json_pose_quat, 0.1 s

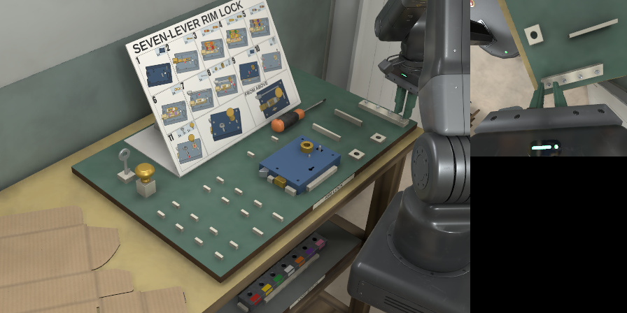R 258 -408 878, -1 0 -100, 92 -39 -1, 17. Base. Camera -36 885 1694, 40 -68 -61, -85 -52 2
{"arm": {"position": [0.258, -0.408, 0.878], "rotation": [0.003, -0.834, -0.552, 0.004], "gripper": 0.017}, "base": [0.000, 0.000, 0.000]}

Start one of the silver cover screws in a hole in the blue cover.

{"arm": {"position": [0.258, -0.409, 0.870], "rotation": [-0.001, -0.834, -0.552, -0.001], "gripper": 0.000}}
